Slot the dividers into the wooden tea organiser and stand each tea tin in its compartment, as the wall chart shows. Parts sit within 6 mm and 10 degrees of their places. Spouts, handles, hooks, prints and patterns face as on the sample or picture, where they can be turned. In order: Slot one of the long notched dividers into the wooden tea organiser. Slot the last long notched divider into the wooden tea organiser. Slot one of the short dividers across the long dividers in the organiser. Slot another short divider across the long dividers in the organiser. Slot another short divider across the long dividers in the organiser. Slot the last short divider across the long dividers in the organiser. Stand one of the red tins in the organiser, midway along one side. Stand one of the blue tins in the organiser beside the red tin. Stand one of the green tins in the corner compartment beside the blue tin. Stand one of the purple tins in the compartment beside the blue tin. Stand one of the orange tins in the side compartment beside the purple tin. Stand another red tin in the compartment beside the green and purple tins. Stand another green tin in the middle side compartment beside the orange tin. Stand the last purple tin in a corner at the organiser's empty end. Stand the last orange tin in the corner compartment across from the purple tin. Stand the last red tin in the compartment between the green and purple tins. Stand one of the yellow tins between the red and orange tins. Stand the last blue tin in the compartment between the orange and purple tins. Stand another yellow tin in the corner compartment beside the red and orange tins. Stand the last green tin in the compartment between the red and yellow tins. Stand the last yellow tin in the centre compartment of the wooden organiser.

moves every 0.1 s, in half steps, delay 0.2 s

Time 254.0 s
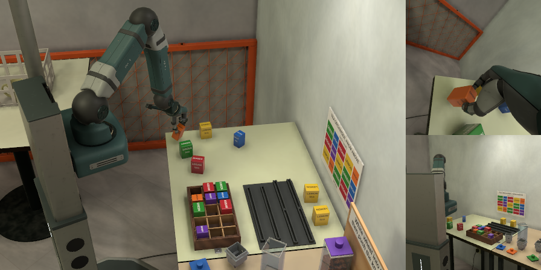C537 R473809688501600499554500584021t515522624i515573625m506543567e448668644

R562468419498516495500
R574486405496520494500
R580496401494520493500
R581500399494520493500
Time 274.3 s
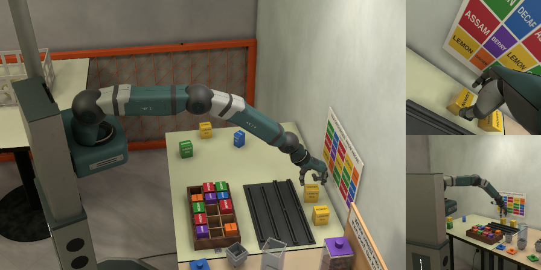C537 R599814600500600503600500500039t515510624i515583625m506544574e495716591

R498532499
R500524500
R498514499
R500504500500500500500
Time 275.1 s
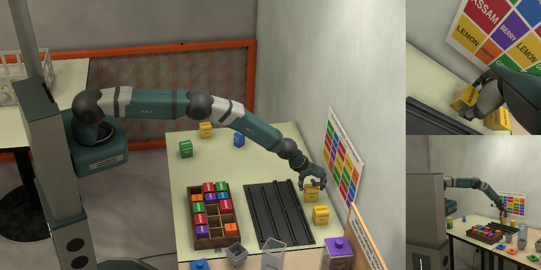C537 R598821600500600504600500499039t515510624i515583625m506544574e495721591

Rt500504500i500495500
Rt500503500i500495500
Rt500499500i500499500
Rt501503500i501497500m500500499
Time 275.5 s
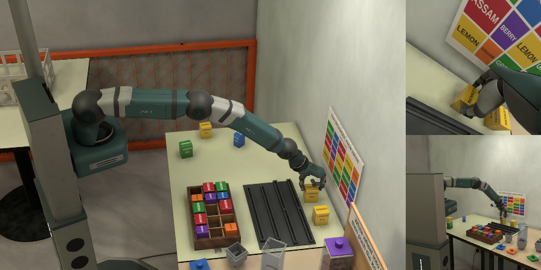C537 R598821600500600504600500499031t514515624i515577625m506544574e495721591

Rt501505499i501496499m500500497
Rt501506499i501494499
Rt500506499m500500497
Rm500500497
Ri500495500m500500497
Rm500500497
hold
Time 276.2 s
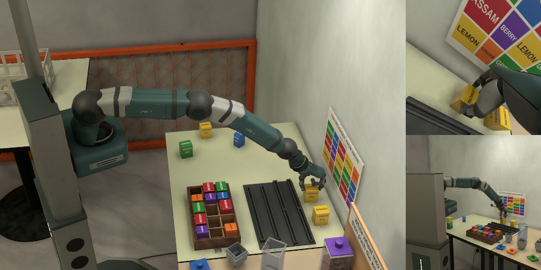C537 R598821600500600504600500499029t515516624i516576625m506544570e495721591

R500502500494490500500
R499502502484478498500
R498504506475466497500
R497504507468456494500
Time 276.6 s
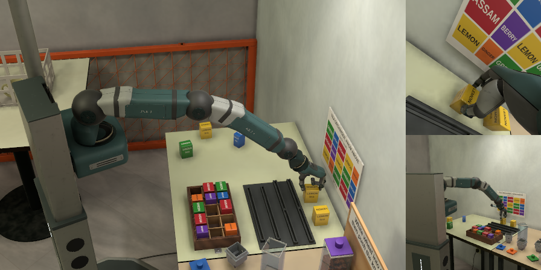C537 R598821599501600500600499504029t515516624i515577626m506544567e495721591

R497504507465452490500
R495504507464452488500
R493506506463454485500
R493506506462456481500
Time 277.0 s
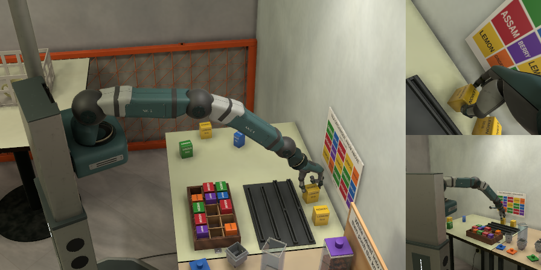C537 R598821600510597478593499536029t515516624i515577626m506544567e495719593

R492506503464460477500
R492508503467464474500
R495506502474474479500
R496504500484484485500
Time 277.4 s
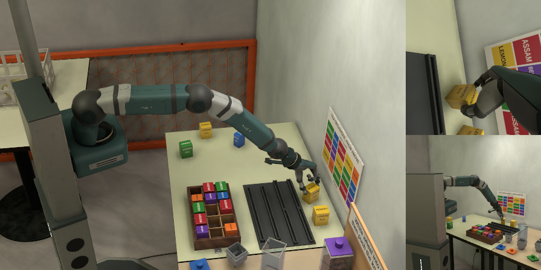C537 R598821600534585460577499564029t515516624i515577626m506544567e495716595

R497504501492492493500
hold
hold
hold
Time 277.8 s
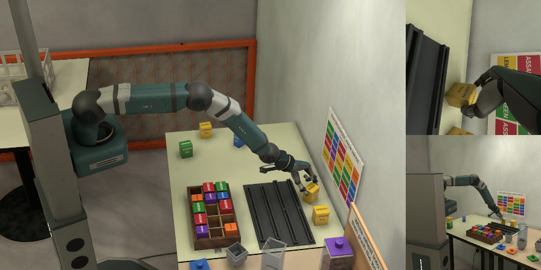C537 R598822600546576455570500572029t514516624i515577626m506544567e494716595

Rt500502500i500497500
Rt501500500i500500501
Rt500498500i500502500
Rt500496500i500504500
Rt500493500i500507499m500500502
Rt500495500m500500504
Rt501497500i501503499m500500505
Rm500500504
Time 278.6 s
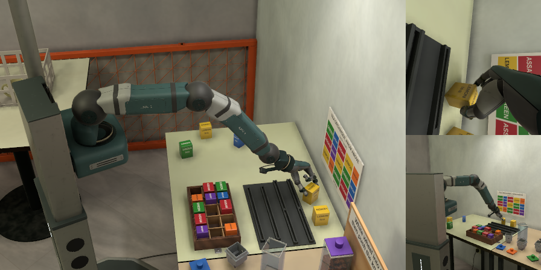C537 R598822600546577455570500572037t514511624i515582626m506544568e494716595

R500488500m500500503
R500470500
R501456498513510501500
R503452497533528504500m500500501
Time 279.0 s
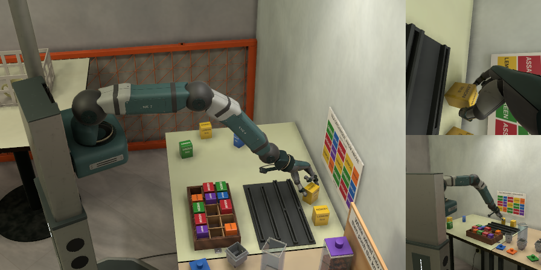C537 R598820600546577455570500572039t515509624i516584625m506544573e494713595

R504460495546538508500t500502500i500497500
R505472493551544507500t500506500i500493500m500500498
R503484493553546506500t500502500i500497500m499500500
R503490493554548504500t500506500i500494500m500500498
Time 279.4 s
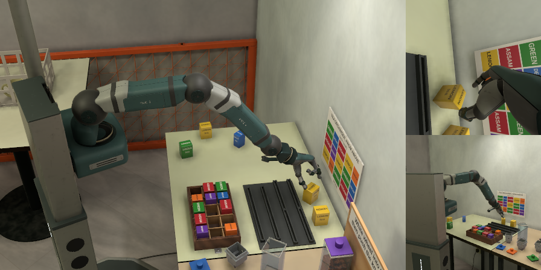C537 R598812600535588468584486553038t515510624i516583625m506543574e494706593

R503494493554548504500t500501500i500499500m500500501
R501496492554548504500t500505500i500495500m500500499
R501496492554548504500t500500501i500502500m500500501
R501498492554548504500t500499500m500500501
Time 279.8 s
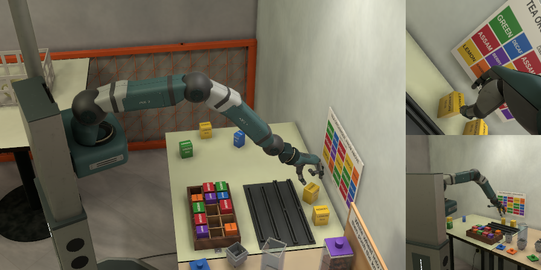C537 R598810600525597496596476512031t515515624i516577625m506543573e494705591

R499500491554548504500
R497502490552546504500t500499500
R499504491551544503500
R498510493546542503500
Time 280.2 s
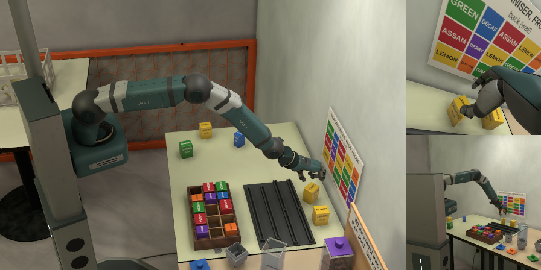C537 R598809599526593526593483469032t515514624i516579625m506543574e494705589

R498518495536532501500
R497524497521518502500
R499524497508508501500
R501516498
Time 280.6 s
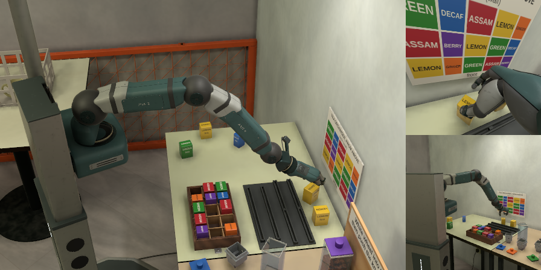C537 R598812599534583545581498442032t515514625i516579625m506543574e494708588

R500508500
hold
hold
hold
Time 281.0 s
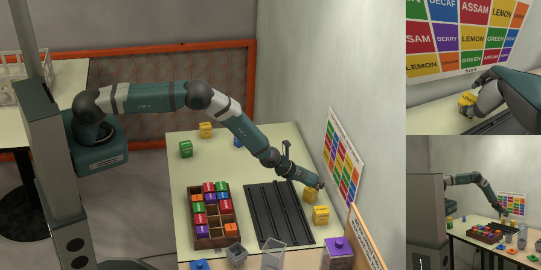C537 R598815599535582546580500440032t515514625i516579625m506543574e494710588

R502512501501502498500
R502524501503502499500
R502530501
R503524499
R500514500
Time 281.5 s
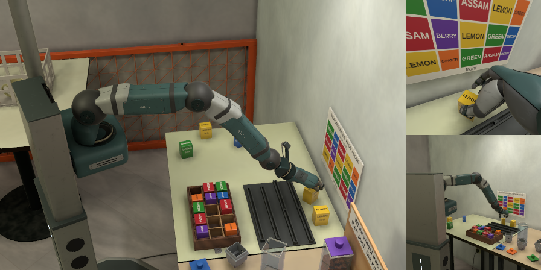C537 R598818599535581547580500440032t515514625i516579625m506543574e495714588

hold
R498500499
Rt500505500i499496501
hold
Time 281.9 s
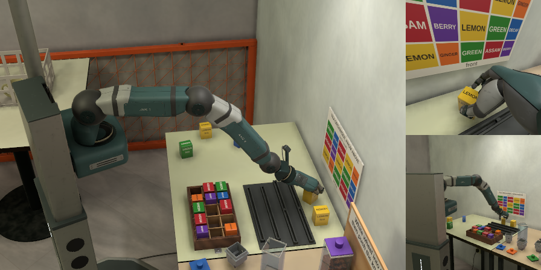C537 R598821599535581547580500440032t515514625i516579625m506543574e495716588

Rt500505500i500495500
Rt500505500i500494500
Rt500504500i500494500
Rt500504500i500495500
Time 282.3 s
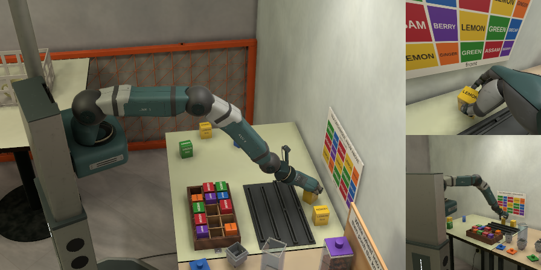C537 R598821599535581547580500440025t515519625i515575625m506543574e495716588

Rt500502499i500497499
Rt500505499i501495499m500500497
hold
Rt501507499i501494499m500500497
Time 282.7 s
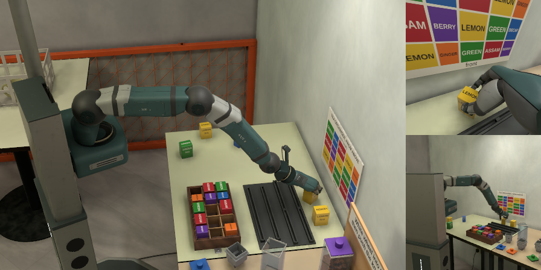C537 R598821599535581547580500440023t515520625i515572625m506543574e495716588

Rm500500497
Rm500500497
hold
R500500500498498499500m500500497
R502500501492494503500
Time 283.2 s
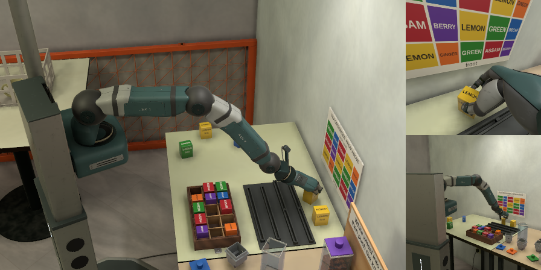C537 R598821599535581547580500440022t515521624i516572625m506544569e495716588

R504498501485486511500
R505498504474474516500
R507498505467466517500
R505498504463460518500
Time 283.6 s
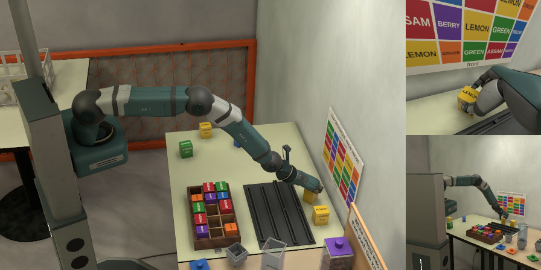C537 R598821599528586542584499446022t516521624i516572625m506544566e495716589

R504498506464458516500
R503498508464456509500
R503498508465454508500
R502500507466454504500
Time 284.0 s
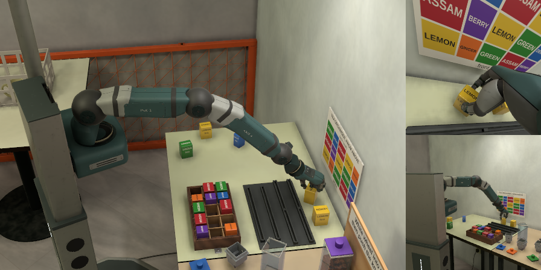C537 R599821599507597522597499474022t516521624i516572625m506544566e495719590

R500500504465454501500
R500500504467454498500
R498502506465454495500
R497502507467454491500
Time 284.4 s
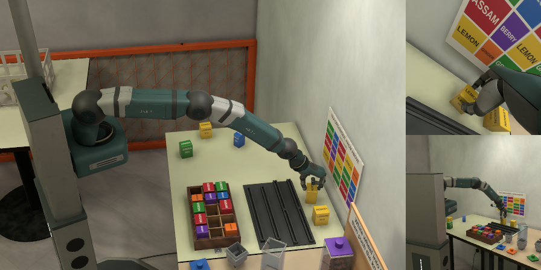C537 R599820599501600497600499509022t516521624i516572625m506544566e495722591

R495502507466454489500
R496502505465456486500
R494502504466458482500
R492504503466460478500
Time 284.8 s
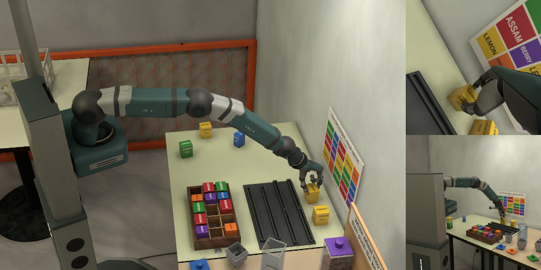C537 R599821600514595474591499543022t516521624i516572625m506544566e495719593

R492500503465462475500
R495484502470470477500
R490464498480480481500
R465452484493494491500
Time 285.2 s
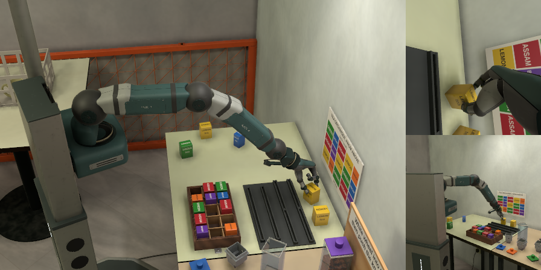C537 R598820600538582458574500567022t516521624i516572625m506544566e494714595

R436448470504506501500
R412458456508514507500
R397472446512518509500
R391478444512520509500
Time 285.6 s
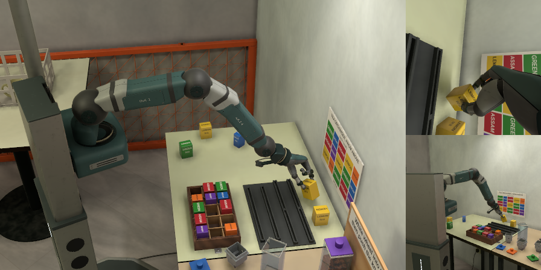C537 R589810596544578455573499569022t516521624i516572625m506544566e491695593

R391478444512520509500
R392478442511522511500
R392480442513522511500
R390480441513524510500
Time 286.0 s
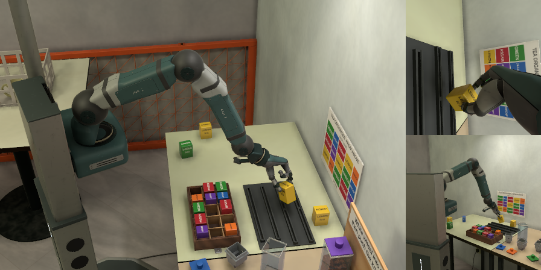C537 R565805585533584457581498558022t516521624i516572625m506544566e485679587

R390478441512526509500
R392478442512526509500
R392480442512528507500
R401482446510528506500
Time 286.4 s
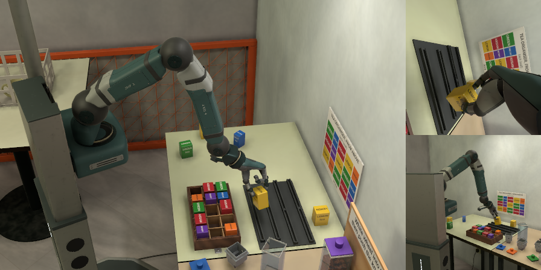C537 R541800574521589460590498543022t516521624i516572625m506544566e477667581

R416486452509524506500
R446502468507516505500
R475518482503508503500
R493520491
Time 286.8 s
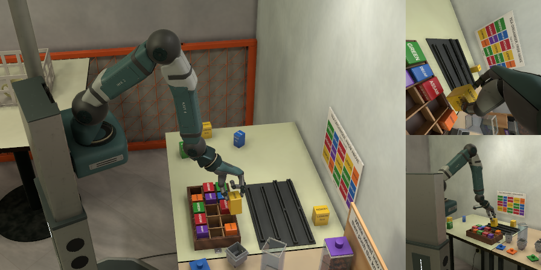C537 R521797565511593464596499527022t516521624i516572625m506544566e471661575

R500512496t499506499
hold
hold
hold
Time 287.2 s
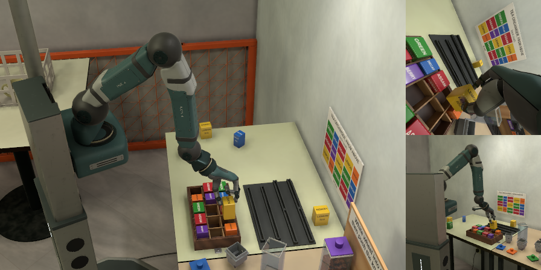C537 R519800563509593464597500525022t515521624i516572625m506544566e473663574

R500512504502502501500
R501524509505502504500
R502532507503502503500
R499536504502502501500
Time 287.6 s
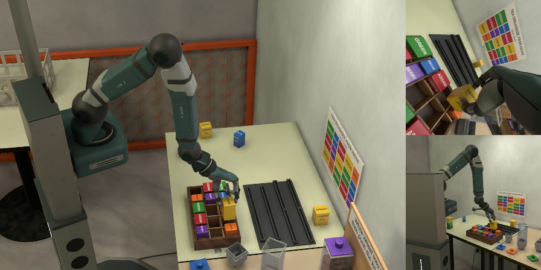C537 R519802564509593465597500524021t515521624i516572625m506544566e474665574

R497534501
R498528499
R500524494500502500500
R499526491t501506499
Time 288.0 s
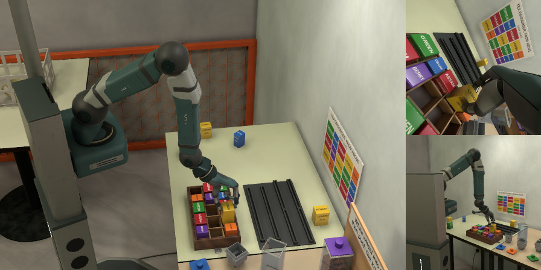C537 R518810564507594467597501523021t515521624i516572625m506544566e479672573

R500528494
R501530498
R502526501
R502522501
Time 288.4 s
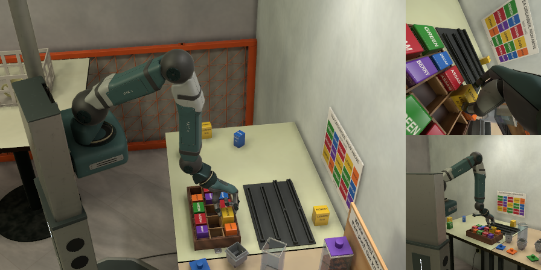C537 R519816563507594467598501522021t515521624i516572625m506544566e482677572

R500514500
R500504500
hold
hold
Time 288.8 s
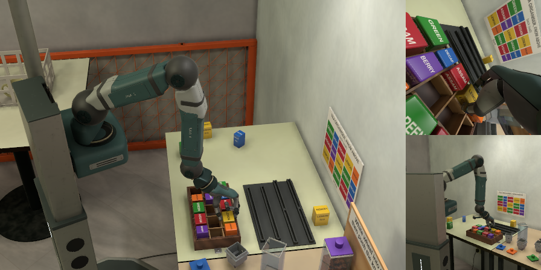C537 R519819563507594467598500522022t515521624i515571625m506544566e484680572

Rt501503500i500497500
Rt500501500i500501500
Rt500498500i500502500
Rt500496500i500504500
hold
Rm500500501
Ri500502500m500500504
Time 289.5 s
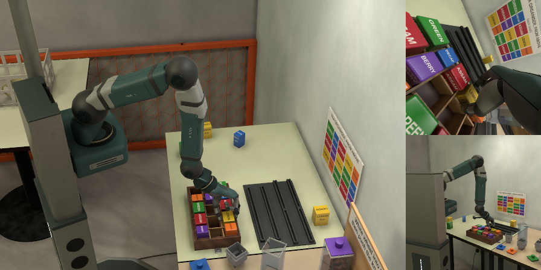C537 R519820563507594467598501522026t515518624i515575625m506544566e484680572

Rm500500506
R500488500m500500506
R499468502
R503456525502496501500t500498500i500502500m500500502
